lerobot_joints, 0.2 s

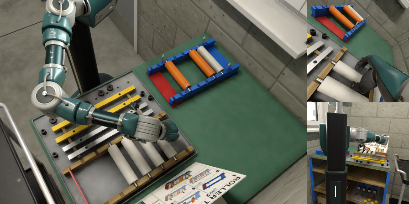R joints 72 56 -71 78 104 -71 -52, 585 -265 62, -4 -9 -100, 37 92 -10, 41, tips 15 18 124, 24 75 126, 6 75 125, -10 40 66, -22 39 59. Torso joints 637. Base. Camera 746 -657 1013, -25 45 -86, 83 55 5
{"j1.pos": 72.4, "j2.pos": 56.0, "j3.pos": -71.1, "j4.pos": 77.7, "j5.pos": 103.8, "j6.pos": -71.5, "j7.pos": -51.6, "grip.pos": 43, "thumb_x.pos": 15.0, "thumb_y.pos": 18.5, "thumb_z.pos": 124.4, "index_x.pos": 24.0, "index_y.pos": 74.7, "index_z.pos": 125.5, "middle_x.pos": 6.1, "middle_y.pos": 74.9, "middle_z.pos": 125.4, "ring_x.pos": -9.8, "ring_y.pos": 40.0, "ring_z.pos": 65.6, "little_x.pos": -21.7, "little_y.pos": 39.4, "little_z.pos": 59.3, "t1.pos": 636.6, "forward.pos": 0.0, "left.pos": 0.0, "turn_left.pos": 0.0}

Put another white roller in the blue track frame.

{"j1.pos": 70.8, "j2.pos": 55.8, "j3.pos": -71.2, "j4.pos": 77.3, "j5.pos": 103.4, "j6.pos": -70.0, "j7.pos": -52.5, "grip.pos": 37, "thumb_x.pos": 15.0, "thumb_y.pos": 22.5, "thumb_z.pos": 124.4, "index_x.pos": 24.0, "index_y.pos": 70.2, "index_z.pos": 125.5, "middle_x.pos": 6.1, "middle_y.pos": 70.9, "middle_z.pos": 125.4, "ring_x.pos": -9.9, "ring_y.pos": 40.7, "ring_z.pos": 65.3, "little_x.pos": -21.4, "little_y.pos": 38.6, "little_z.pos": 58.9, "t1.pos": 636.7, "forward.pos": -0.1, "left.pos": -0.2, "turn_left.pos": 0.0}
